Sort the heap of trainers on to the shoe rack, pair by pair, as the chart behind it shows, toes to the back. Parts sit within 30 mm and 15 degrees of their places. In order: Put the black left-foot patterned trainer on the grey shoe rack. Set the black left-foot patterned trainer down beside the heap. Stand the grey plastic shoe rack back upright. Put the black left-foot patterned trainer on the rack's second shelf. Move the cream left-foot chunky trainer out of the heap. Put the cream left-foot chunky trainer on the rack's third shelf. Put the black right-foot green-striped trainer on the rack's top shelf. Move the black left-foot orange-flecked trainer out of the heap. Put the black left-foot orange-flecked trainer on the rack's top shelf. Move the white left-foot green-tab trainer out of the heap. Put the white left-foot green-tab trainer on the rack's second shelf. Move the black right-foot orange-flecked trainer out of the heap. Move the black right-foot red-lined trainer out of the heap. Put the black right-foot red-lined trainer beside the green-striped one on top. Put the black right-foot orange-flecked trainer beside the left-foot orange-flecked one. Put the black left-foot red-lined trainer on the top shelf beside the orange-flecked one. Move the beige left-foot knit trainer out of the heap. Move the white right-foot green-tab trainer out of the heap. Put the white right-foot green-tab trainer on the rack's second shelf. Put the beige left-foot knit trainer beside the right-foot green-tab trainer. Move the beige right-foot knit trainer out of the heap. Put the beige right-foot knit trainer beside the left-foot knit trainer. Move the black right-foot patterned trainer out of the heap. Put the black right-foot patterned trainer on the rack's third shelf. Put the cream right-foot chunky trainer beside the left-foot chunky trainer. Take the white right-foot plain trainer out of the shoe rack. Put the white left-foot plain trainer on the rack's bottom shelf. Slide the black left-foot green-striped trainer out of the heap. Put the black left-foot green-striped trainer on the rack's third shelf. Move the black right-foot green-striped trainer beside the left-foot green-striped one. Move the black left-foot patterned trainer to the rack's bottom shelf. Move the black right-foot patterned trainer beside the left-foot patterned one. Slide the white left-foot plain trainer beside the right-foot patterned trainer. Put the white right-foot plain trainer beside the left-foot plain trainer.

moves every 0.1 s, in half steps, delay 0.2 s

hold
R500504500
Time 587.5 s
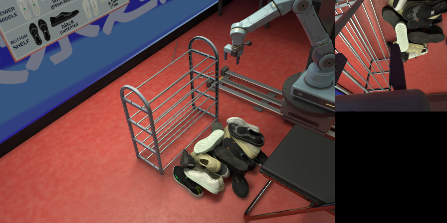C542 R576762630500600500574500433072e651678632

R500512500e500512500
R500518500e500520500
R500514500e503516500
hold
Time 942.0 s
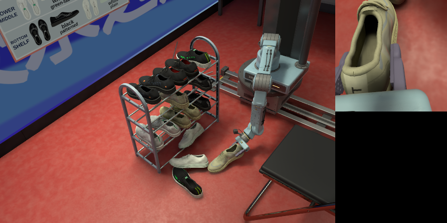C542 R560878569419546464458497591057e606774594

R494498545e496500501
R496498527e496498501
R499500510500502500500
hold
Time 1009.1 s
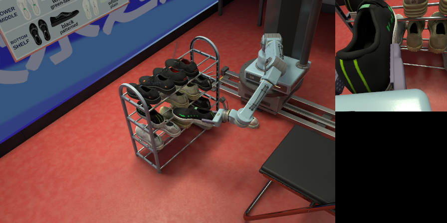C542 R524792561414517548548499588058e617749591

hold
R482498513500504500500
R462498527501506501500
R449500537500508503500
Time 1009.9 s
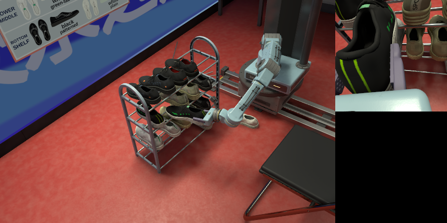C542 R512792569417516553554499584058e608752594

R448500538501508501500
R448500535500508503500
R451498533500506503500
R460500520501500501500
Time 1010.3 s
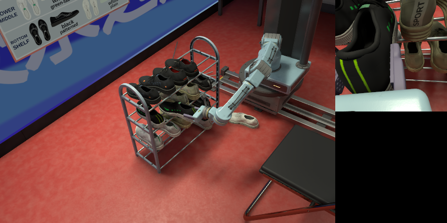C542 R501792577421516559560500580058e598755597

R472498503500492500500
R477500492500488500500
R479498490500486503500
R486500492
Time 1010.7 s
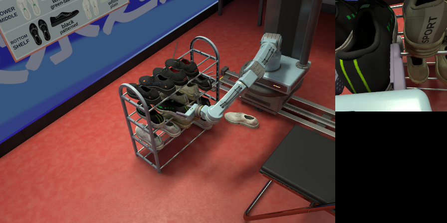C542 R493793580420516558558500581058e593756599

hold
R500498500500498500500
R500498500
hold
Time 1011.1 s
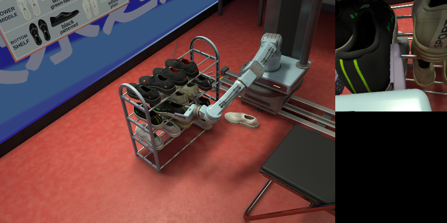C542 R491793579417516554554500584058e593756599

hold
hold
R486498514500504503500
R470498530501510504500
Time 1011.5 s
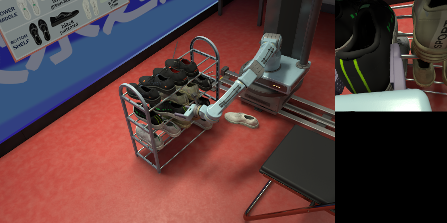C542 R491792579417516553554500584058e593756599

R459496541504514504500
R460496540504514504500
R462498538501514504500
R466504534501512504500
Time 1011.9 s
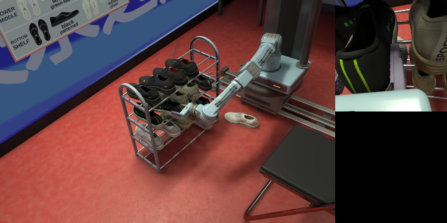C542 R484792585421514560560499580058e585762604

R480514520500508503500
R493524507499504499514
R499516501
R500506500
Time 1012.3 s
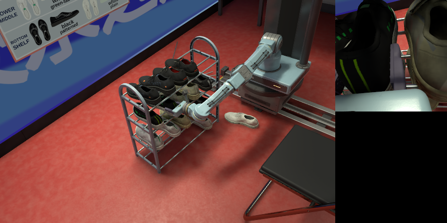C542 R479794591426513566566500575059e578770608

hold
R500502500
R503500503
R504500504
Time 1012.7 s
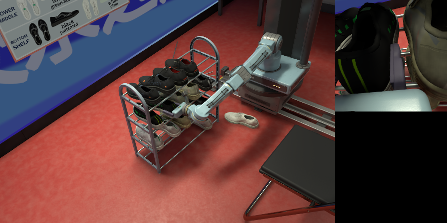C542 R479796591426513566566500575072e577770609

R503500503
hold
hold
R518496484
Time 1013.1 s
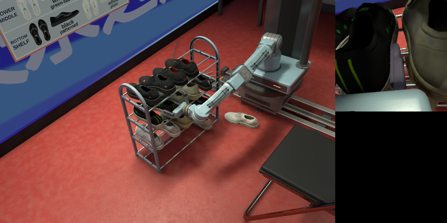C542 R479796592426513566566500575072e579768607

R538492467
R555490453
R564492453
R568502472
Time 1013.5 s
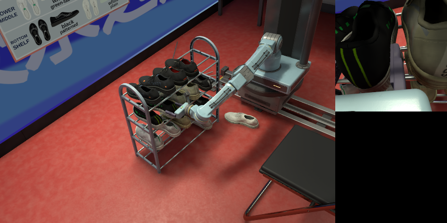C542 R483795588426513566566500575072e582767605

R569514498499502499500
R571522514
R574530528499504499500
R581542544499506499500
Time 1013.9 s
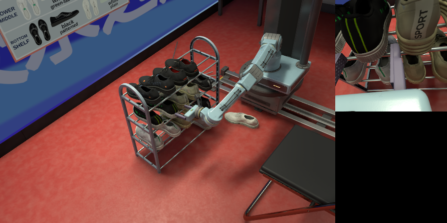C542 R499796583426514566567500575072e598758597

R584550558499506499500
R582558568499508499500
R575564578499508499500
R567566583499508499500
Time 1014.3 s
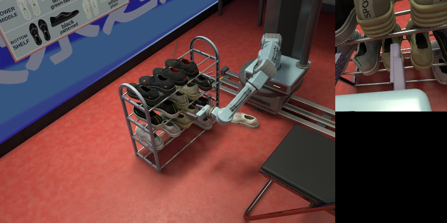C542 R517805593429515568569500572072e612751592

R560566588499510499500
R555568592499510499500
R553566592499508499500
R551562590499508499500
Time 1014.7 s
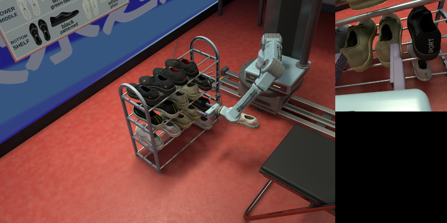C542 R531820611433517572573500568072e618751591

R547554578499506499500
R537540559499504499500
R521522535
hold
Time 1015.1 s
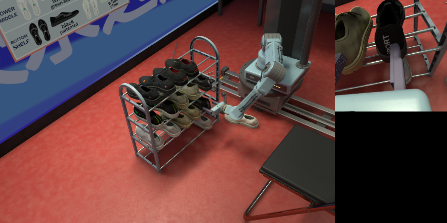C542 R541832629436518575576500565072e620756590

R501502501
hold
hold
hold
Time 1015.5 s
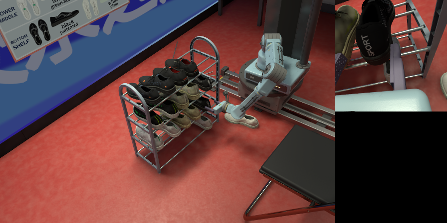C542 R543834632437518575577500564072e620757589

R483506517500496500500
R469512534500492500500
R463512542
R463508540
R468508535
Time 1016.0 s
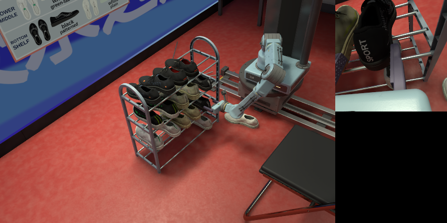C542 R539836637434518573575500567072e617760590

R473508530
R476506527
R477504523500500500491
R483502511
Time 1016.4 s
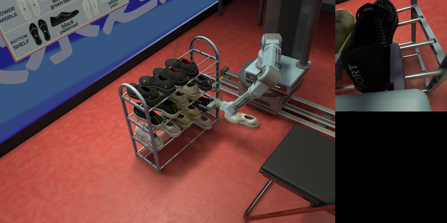C542 R532838644435518573575500567072e611763591

R487502499500498500480
R492502494
R494502494
R496502496501500499490
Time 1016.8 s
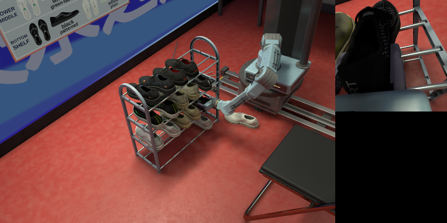C542 R529838646434518573574501567060e610764592

R497500500501500499490
R499498501500500500490
R500486500500500500490
R503472497500502500490
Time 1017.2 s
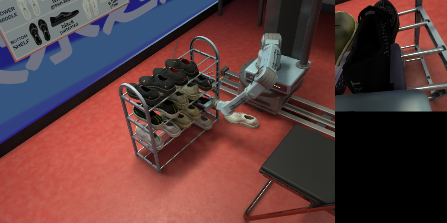C542 R528838645434518573574500567055e609764592

R517472480
R534482463501500501500
R547490448
R552496442
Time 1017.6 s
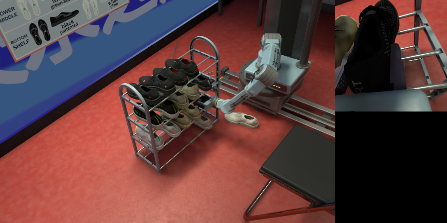C542 R531834642435519573575500567054e613758591

R555498439
R556498438
R556496438
R556496438
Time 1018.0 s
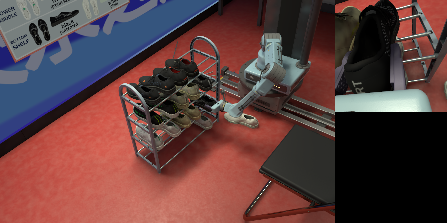C542 R542833630434519573574500567054e622755589

R556498438
R556498438
R556498438
R554496440
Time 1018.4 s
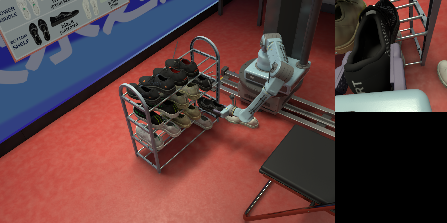C542 R554832616434519573574500567053e632753588

R547498448
R535498459
R520500477
R507500493
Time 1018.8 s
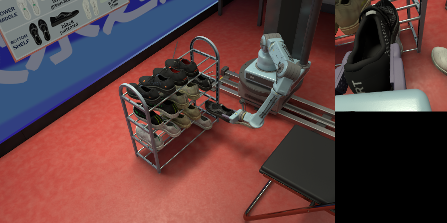C542 R565832604434519573574500567053e639754588

hold
hold
R510512487504496501500
R518528470507492501500
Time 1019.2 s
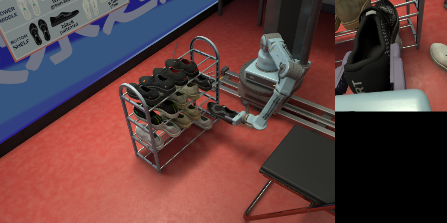C542 R567832602434519573574500567053e639754588

R514552455511486500500
R501572448517480500500
R483590446521474499500
R463594452521470499500
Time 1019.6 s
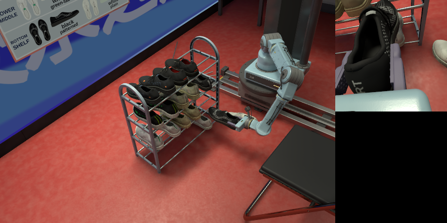C542 R569840595429514569569495572053e642762587

R445592465517466500500
R431588473513466501500
R417576482507468504500
R415562489501472507500
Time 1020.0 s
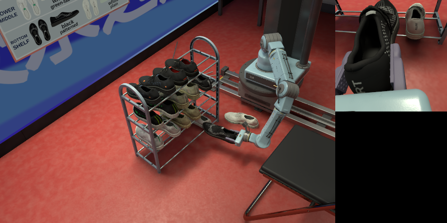C542 R561860586415506552551484585053e641787588

R428540493499480507500
R445522496497486506500
R467508499
hold
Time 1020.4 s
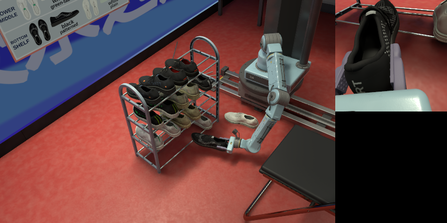C542 R545872583407502537536484592053e632804593

R497498500
hold
R500498500497500503500
R504502499489498506500
R501504499482498507500
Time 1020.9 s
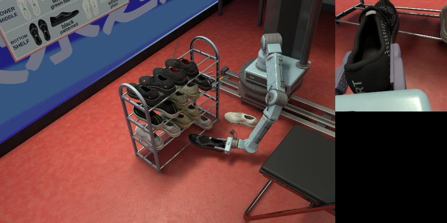C542 R542872583406502535534486593053e630806594

R477504509483498506500
R448502518489500506500
R431502527494500503500
R424500528
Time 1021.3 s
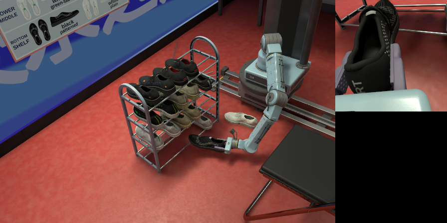C542 R539873584406502534534497594053e627807595

R421500528
R419500530
R421500531
R422500530
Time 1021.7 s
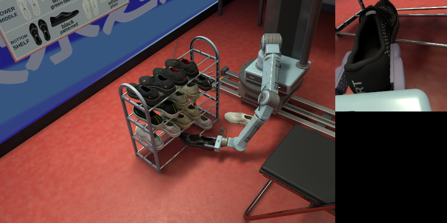C542 R522873590406502534534499594053e615810599

R421500528
R421502528
R422500530
R425500530
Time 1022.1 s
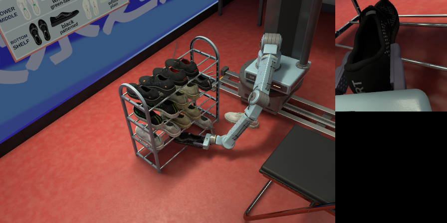C542 R505874597406502534534499594053e601813606

R438504523
R456510516
R477518509499500499500
R492524503499500496516
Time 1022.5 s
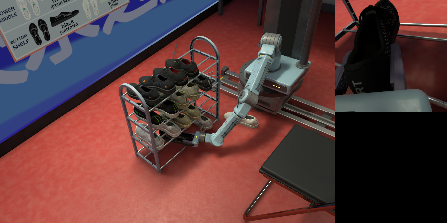C542 R492874602406503534534499594053e592817613

R500518500
hold
R500500500
hold
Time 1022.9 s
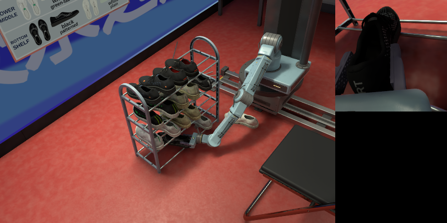C542 R489878603406505534534499594061e587821620

R501500504
R501500507
R501500504
hold
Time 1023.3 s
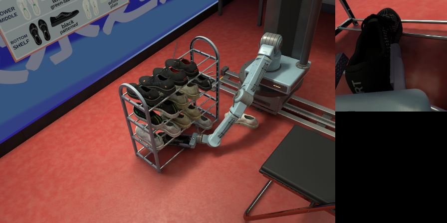C542 R489878604406504534534499594070e588821619

hold
hold
R524498493
R551496483
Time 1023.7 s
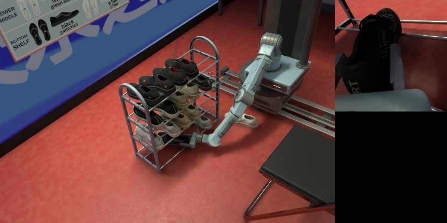C542 R489878604406504534534499594070e588821619

R571494474
R579490477
R575470490499502499500
R565448508499504499500e562426435
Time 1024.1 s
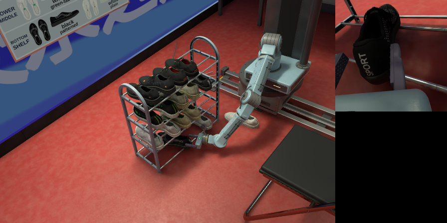C542 R503877600406505533533499594070e601815607

R561432521499508499500e559412440
R562418528499510499500
R562404534497512497500
R562396537497514497500
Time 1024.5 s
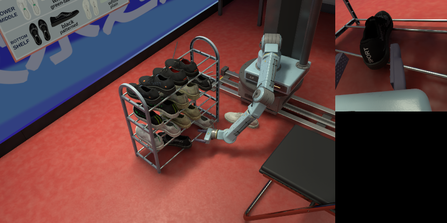C542 R515866602407506536536499593070e611802597

R561392538497516497500
R558388538499518496500
R554386539499518496500
R551386539497518497500
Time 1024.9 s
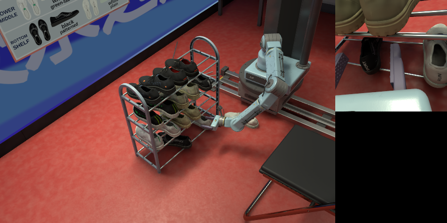C542 R530841611412509546547500589070e626773588

R548388542497520497500
R543386548497522494500
R535388549497524494500
R530390555496524496500
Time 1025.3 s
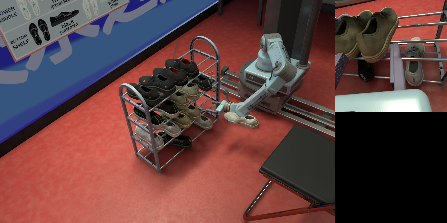C542 R540817620419513557558500581070e633746590

R524400558496522496500
R514424551499518496500
R506450540500514497500
R500478523
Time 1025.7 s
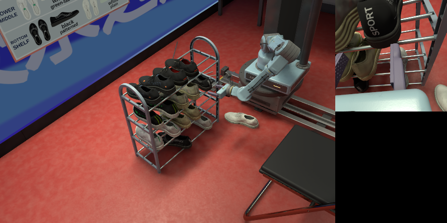C542 R546796631429518569570500572070e633724597

R499494507
hold
hold
R483504517500498500500
R469506534500496500500
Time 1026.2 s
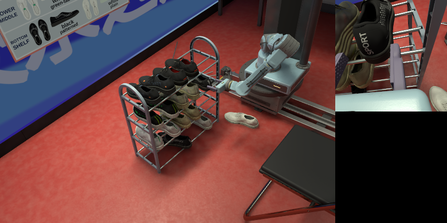C542 R546793634432518571572500570070e633721599

R462508541
R463508537
R468508533
R473506527
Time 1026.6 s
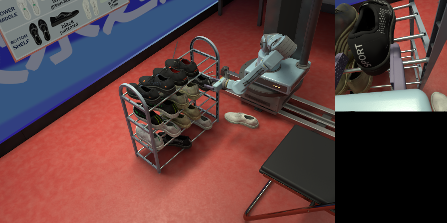C542 R540794640430518570571500571070e629723598

R475506526
R476506521500500500494
R482504510
R489500497500498500481
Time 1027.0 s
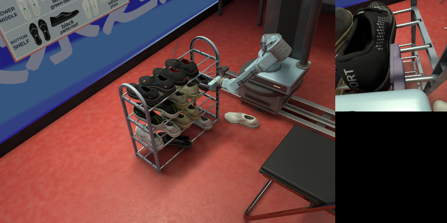C542 R533796647431518570571500571070e621726598

R492500494
R494500494500500500500
hold
hold
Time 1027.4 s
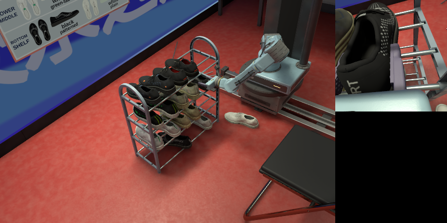C542 R531796647430518569570500571058e620727598

hold
R500500500500500500490
R500500500500500500490
R500500500500500500490
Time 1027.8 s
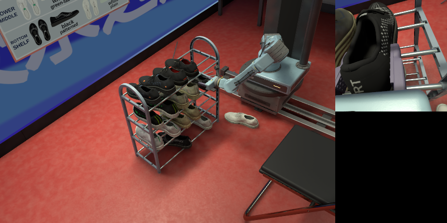C542 R531796646430518569570500571055e620727598

hold
R500492500
R500478500
R510472490
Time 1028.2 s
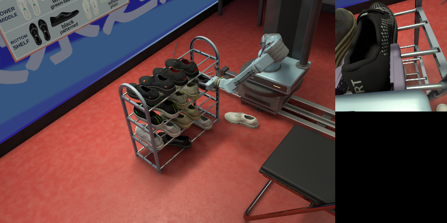C542 R531796646430518569570499571053e620726598

R527478476
R544486459
R554492446
R558496442
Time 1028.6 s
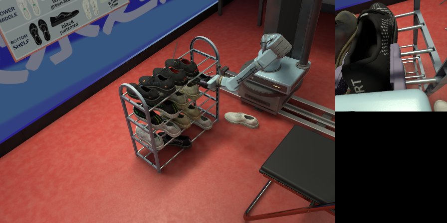C542 R536791641430519569570499571053e626721600

R559498440
R559496440
R559498440
R559498440
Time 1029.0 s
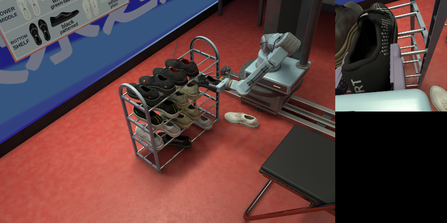C542 R549791628430518569570499571053e636719600

R559498440
R559496440
R558498442
R554498446
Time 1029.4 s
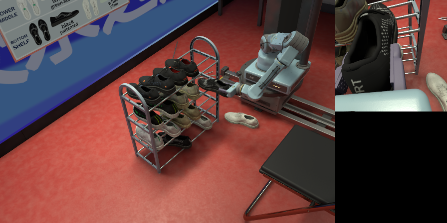C542 R562790615430519569571499571053e646718600

R545498455
R530498470
R513498487
hold
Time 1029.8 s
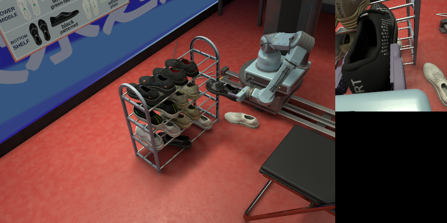C542 R571790606430519569571499571053e651719600

hold
R500500500500500503500
R501502499
R511518489504496504500
R523538477508492506500
